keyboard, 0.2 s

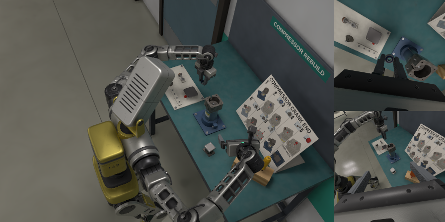R 300 1090 668, -6 59 81, 100 0 7, 110. L 236 1327 1163, 0 100 0, 64 0 -77, 25. Base. Camera 2343, 3 81 59, 100 -3 0

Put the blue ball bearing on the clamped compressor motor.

L> d20 r6 s42 e6 x25
